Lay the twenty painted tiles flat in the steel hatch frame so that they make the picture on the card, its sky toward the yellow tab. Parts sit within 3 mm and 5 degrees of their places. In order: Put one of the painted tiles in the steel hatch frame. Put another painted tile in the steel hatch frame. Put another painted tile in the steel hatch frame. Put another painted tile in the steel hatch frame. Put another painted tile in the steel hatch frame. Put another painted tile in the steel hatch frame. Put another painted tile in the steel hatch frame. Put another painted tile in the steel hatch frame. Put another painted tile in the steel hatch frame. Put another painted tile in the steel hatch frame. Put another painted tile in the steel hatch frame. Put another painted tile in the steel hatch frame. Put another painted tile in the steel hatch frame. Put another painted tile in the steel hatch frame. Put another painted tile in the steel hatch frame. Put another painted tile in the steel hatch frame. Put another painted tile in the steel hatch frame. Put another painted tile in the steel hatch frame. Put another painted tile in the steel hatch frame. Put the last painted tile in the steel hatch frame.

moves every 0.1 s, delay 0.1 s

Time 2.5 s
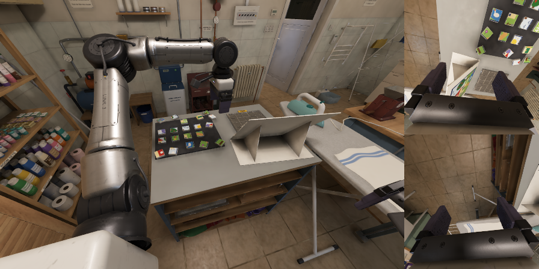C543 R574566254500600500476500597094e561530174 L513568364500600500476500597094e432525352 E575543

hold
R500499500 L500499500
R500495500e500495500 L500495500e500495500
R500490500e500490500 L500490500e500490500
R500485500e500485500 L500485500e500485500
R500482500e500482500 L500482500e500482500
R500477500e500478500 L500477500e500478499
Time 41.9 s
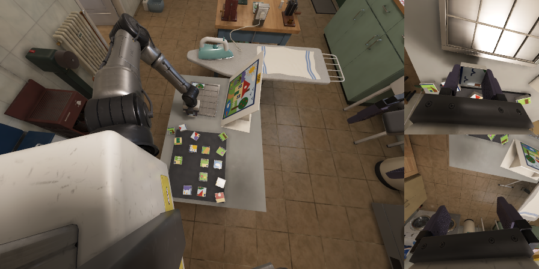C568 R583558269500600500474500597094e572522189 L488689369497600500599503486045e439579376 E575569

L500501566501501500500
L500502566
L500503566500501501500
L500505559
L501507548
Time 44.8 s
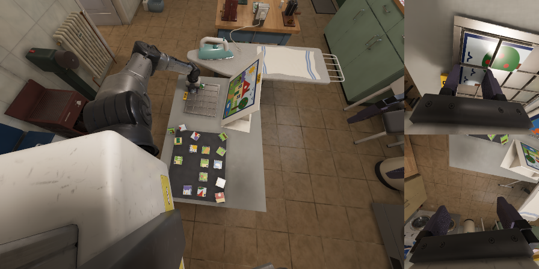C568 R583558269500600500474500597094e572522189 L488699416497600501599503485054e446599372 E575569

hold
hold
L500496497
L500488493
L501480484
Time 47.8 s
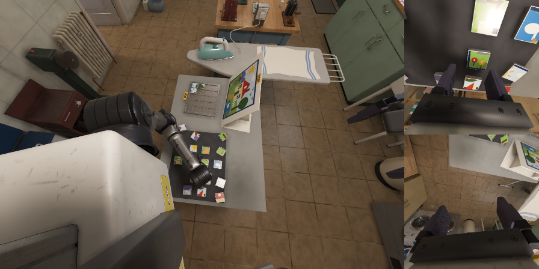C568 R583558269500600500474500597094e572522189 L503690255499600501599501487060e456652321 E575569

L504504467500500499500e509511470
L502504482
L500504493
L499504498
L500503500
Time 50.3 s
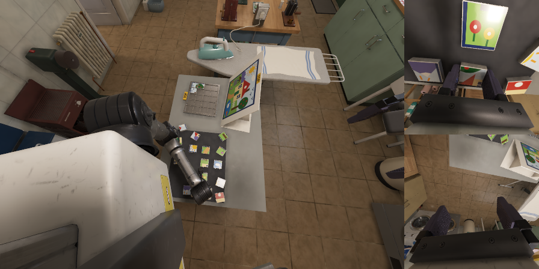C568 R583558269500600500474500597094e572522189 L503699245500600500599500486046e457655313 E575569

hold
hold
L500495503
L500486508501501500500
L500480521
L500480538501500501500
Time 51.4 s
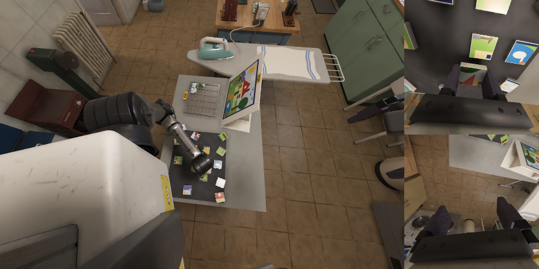C568 R583558269500600500474500597094e572522189 L503690281497600501599503485045e451640342 E575569

L499499571501500502500
L499499571500500502500e485453542
L499499571500500502500
L499499570
L499500571501500502500
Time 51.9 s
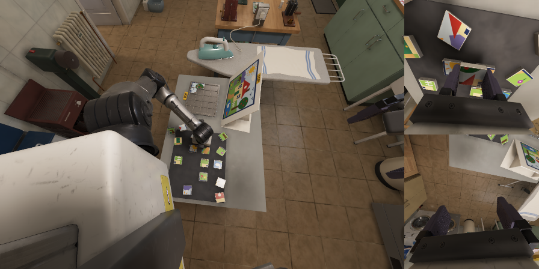C568 R583558269500600500474500597094e572522189 L502689317494600501599507485045e445615364 E575569

L499500571
L499500571501500502500
L499500571501500502500
L499500571
L499500570500500502500
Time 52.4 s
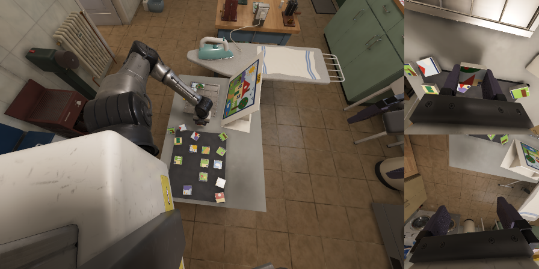C568 R583558269500600500474500597094e572522189 L502689349490600502598510485045e443599372 E575569

L499500570
L500501570501500502500
L499502571
L499502571501500502500
L499502571501501502500
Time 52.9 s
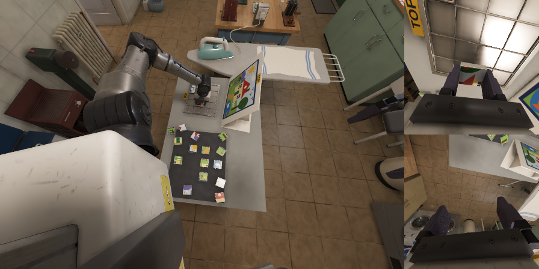C568 R583558269500600500474500597094e572522189 L501690390487599502598513485045e445593374 E575569

L499503563501501502500
L499505552
L499506535501500501500
L500506519501500501500
L500505507
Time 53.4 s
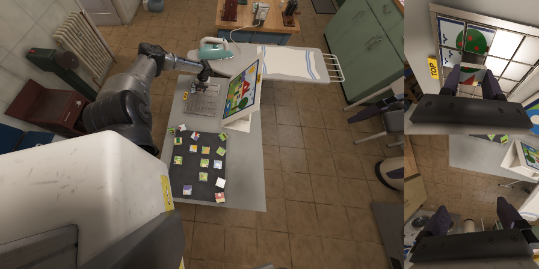C568 R583558269500600500474500597094e572522189 L500692413485599502598515485045e452601372 E575569

L500505501
L500504500
hold
hold
hold
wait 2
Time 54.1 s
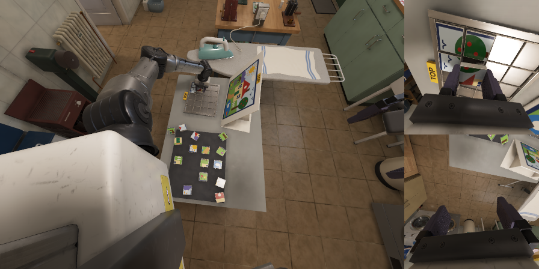C568 R583558269500600500474500597094e572522189 L500693413485599503598516485045e453603371 E575569

L500504499499500500500
L501508499
L501510499
L500509500500499501500
L499507500
L499505500500500500500
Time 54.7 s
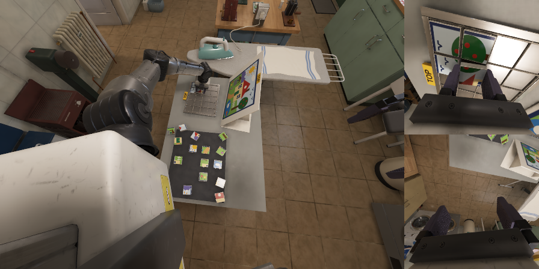C568 R583558269500600500474500597094e572522189 L500697413484599502598516486045e455606370 E575569

L499503500
L500503500
hold
L500501500
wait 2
L500501500500500500515
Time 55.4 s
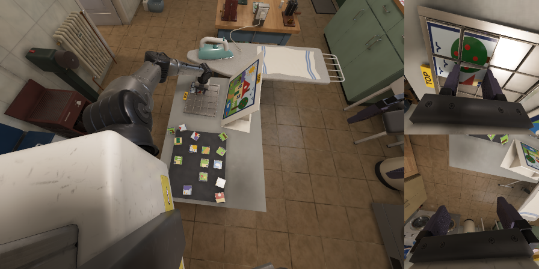C568 R583558269500600500474500597094e572522189 L500698413485599502598516485045e455607370 E575569

hold
hold
hold
hold
hold
L499495498
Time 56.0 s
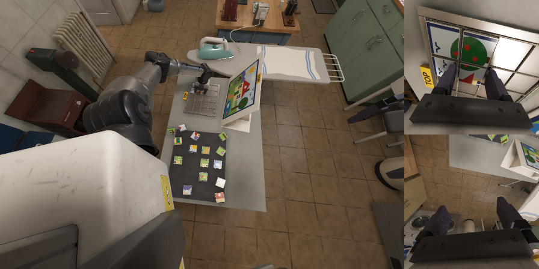C568 R583558269500600500474500597094e572522189 L500699413484599502598516485060e455607370 E575569

L497487494500499500500
L493481483499497500500
L487480469497494499500
L481483453496491499500
L476488443495489499500
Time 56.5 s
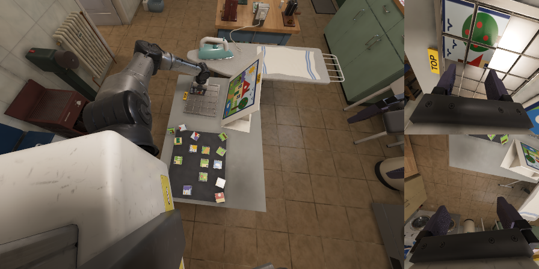C568 R583558269500600500474500597094e572522189 L495691401486599498599514492060e445594374 E575569

L474494437494488498500
L474498436494488498500
L474499435495488498500
L475500435495488498500
L474501435495488498500
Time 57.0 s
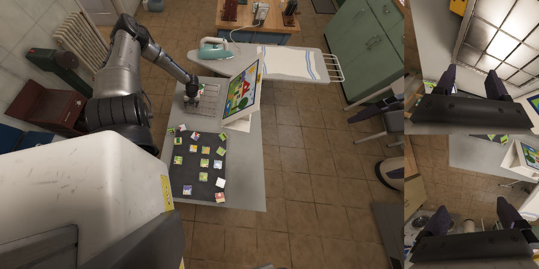C568 R583558269500600500474500597094e572522189 L483689369490599488599511512060e439577376 E575569

L474502436495488497500
L477504442495489497500
L481506452496491498500
L487507467497494498500
L493506482498497499500
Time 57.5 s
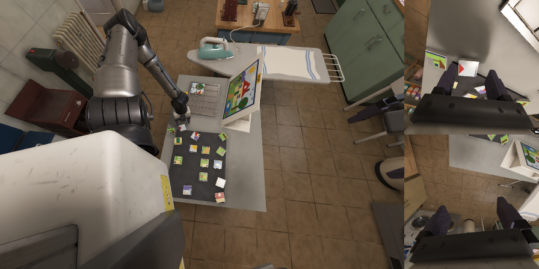C568 R583558269500600500474500597094e572522189 L472691343497598481596508528060e437577376 E575569

L497505494
L499505498
hold
L500502500
hold
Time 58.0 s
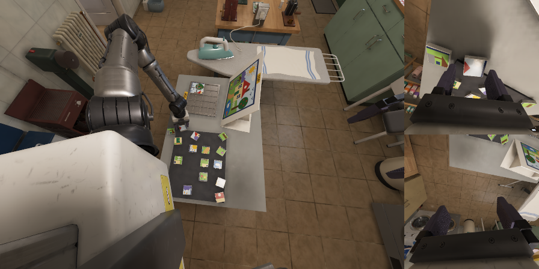C568 R583558269500600500474500597094e572522189 L472693341498598480596508528060e436579375 E575569

hold
hold
L500500500
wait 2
L501503500501498500500
L502507500501496501500
L503509499501495501500
L503510499500496501500
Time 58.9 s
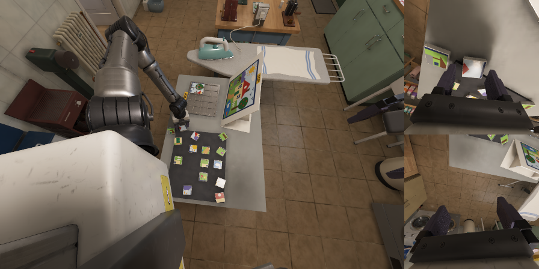C568 R583558269500600500474500597094e572522189 L472695341498598481595508531060e436581375 E575569

L501510499
L500510499500499500500
L500507498
L500504499
L500502500
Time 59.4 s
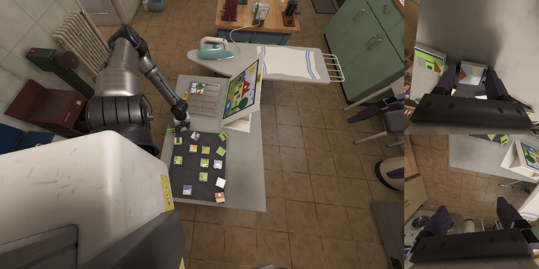C568 R583558269500600500474500597094e572522189 L473700341498598481593509535060e435587374 E575569

hold
hold
hold
L500499500500500500476
hold
L500500500
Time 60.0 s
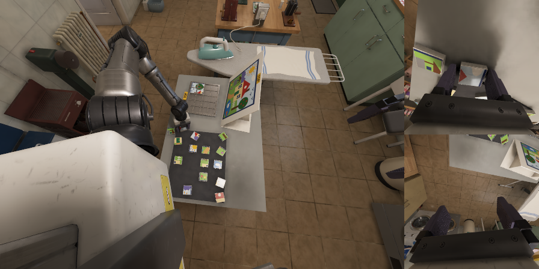C568 R583558269500600500474500597094e572522189 L473700341498598481593509535060e435587374 E575569

hold
hold
hold
hold
hold
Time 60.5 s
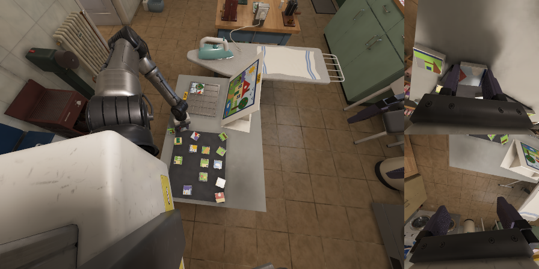C568 R583558269500600500474500597094e572522189 L473700341498598481593509535045e435587373 E575569

L502496502500499500500
L505489504500498500500
L510483509501491500500
L515483513502480500500
L519486517502470500500
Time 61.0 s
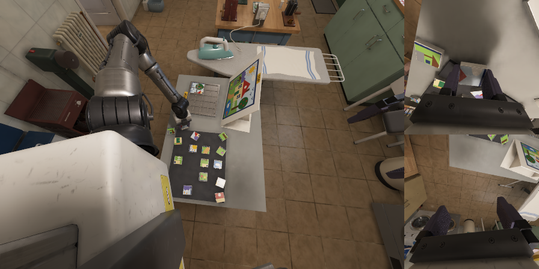C568 R583558269500600500474500597094e572522189 L476694344500598482588508547045e436581375 E575569

L522490522502465500500
L523492526503463501500
L522493528503462501500
L520495530503461501500
L517497532503461501500
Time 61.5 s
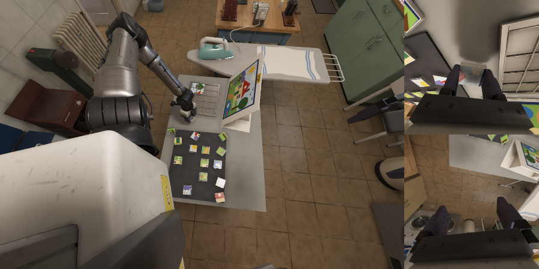C568 R583558269500600500474500597094e572522189 L487690357509599490540506591045e438578376 E575569

L515498533503461502500
L512499533502462503500
L509500534502462503500
L506500535502461503500
L502501535501461503500
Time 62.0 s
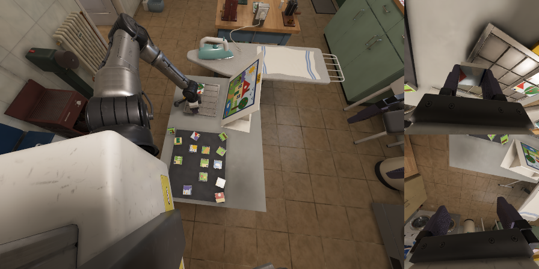C568 R583558269500600500474500597094e572522189 L493690374507600500473502596045e438580376 E575569

L499501536501462503500
L496501536500462503500
L494500535500462503500
L491502534500462503500
L489503533499462503500
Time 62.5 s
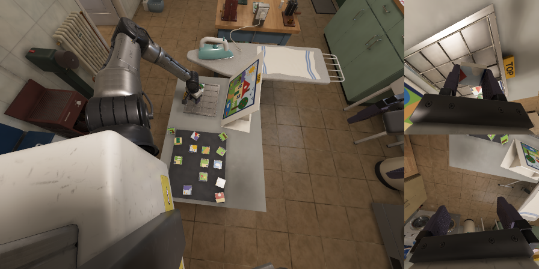C568 R583558269500600500474500597094e572522189 L490690392501600503418499557045e438583375 E575569

L489504529499465503500
L490504523499471502500
L493506515499480501500
L496505508500489501500
L498504504
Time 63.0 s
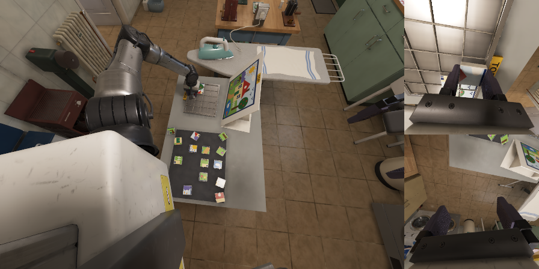C568 R583558269500600500474500597094e572522189 L486693402497600500401497516045e438588374 E575569

L499503501500499500500
L500503500
L500502500500500500500
hold
hold
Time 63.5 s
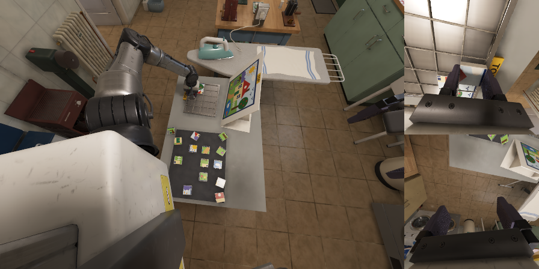C568 R583558269500600500474500597094e572522189 L486694403497600500401497515045e439589374 E575569

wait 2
L500504501
L500507501
L501510500
L500509500
L500507501
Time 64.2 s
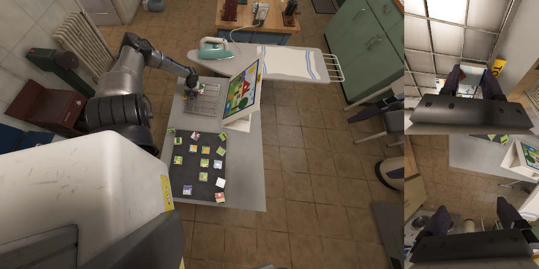C568 R583558269500600500474500597094e572522189 L486698403497600500401497515045e439593373 E575569

L500505501
L500504500
hold
L500502500
hold
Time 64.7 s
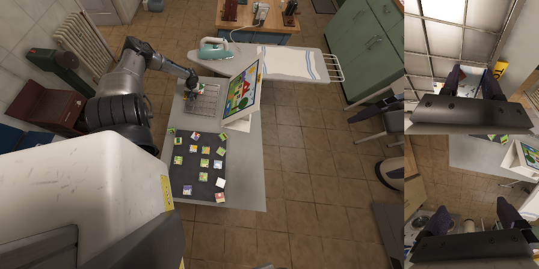C568 R583558269500600500474500597094e572522189 L486699403497600500401497515045e439595372 E575569

hold
L501501500500500501515
hold
hold
hold
hold
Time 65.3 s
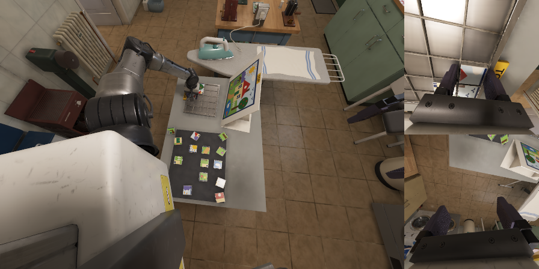C568 R583558269500600500474500597094e572522189 L486699403496600500401496515060e439595372 E575569

hold
L499499499
L500491496500501500500
L502483490500502500500
L507478477500505499500
L510480461500509499500
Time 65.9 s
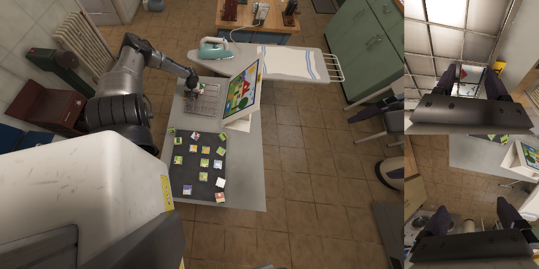C568 R583558269500600500474500597094e572522189 L487695400496600501402496517060e438588374 E575569

L513485447499512500500
L515490440499514500500
L516495436499514500500
L516498435500514499500
L516499435500514499500
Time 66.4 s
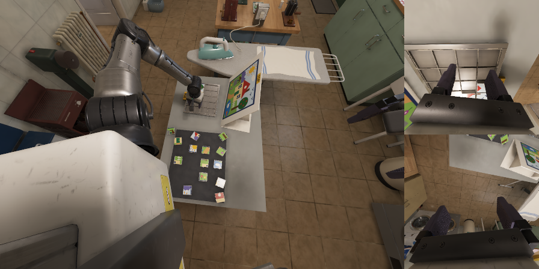C568 R583558269500600500474500597094e572522189 L494689372497600501408497538060e438585375 E575569

L517499436499514500500
L517499436499514500500
L517499436499514500500
L516499436500514499500
L517500436500514499500
